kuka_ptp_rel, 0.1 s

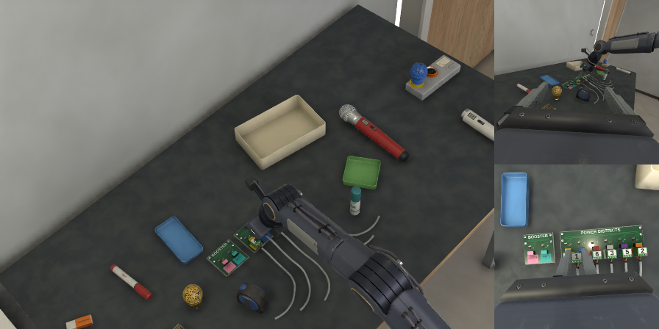R joints -35 66 -37 50 19 50 170, 700 12 59, 40 14 -91, 34 -94 0, 19. L joints 54 0 4 130 81 75 40, 394 293 202, 80 -59 -9, -58 -81 7, 110. Torso joints 404. Base. Camera -189 311 1531, 58 -19 -79, -41 -91 -8

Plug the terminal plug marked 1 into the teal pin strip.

R: PTP_REL {A1 -2.07, A2 0.96, A3 -1.67, A4 -0.02, A5 1.53, A6 0.19, A7 1.01}
R: GRIP(8.7)
